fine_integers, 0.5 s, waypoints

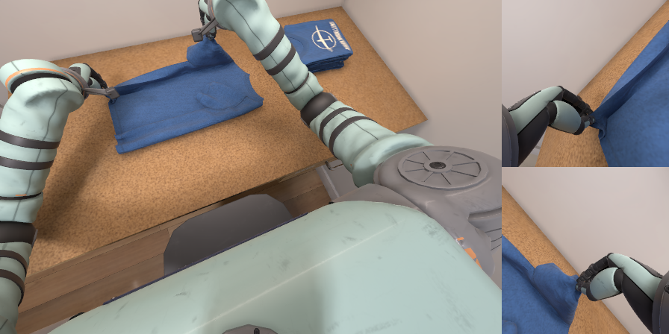R 634 -127 917, 24 1 -97, 97 9 24, 0, tips 15 38 103, 18 48 106, 4 40 102. L 614 195 842, 22 1 -97, -97 -4 -22, 0, tips 15 -38 102, 19 -49 105, 6 -44 104. Base. Camera 162 -25 1255, 24 -19 -95, -37 -92 9
63363,-12738,91736,19980,21830,2450,0,1530,3781,10255,1827,4812,10590,421,3954,10192,61387,19486,84172,-21444,20526,-2322,0,1521,-3773,10215,1880,-4919,10547,632,-4429,10388,0,0,0

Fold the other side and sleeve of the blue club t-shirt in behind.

62751,-12785,91736,20012,21684,2466,0,1838,6961,8164,1531,2021,9090,421,3332,9796,61279,19497,84202,-21374,20469,-2389,0,1825,-6737,8296,1576,-2315,9140,451,-3482,9855,-1,9,1
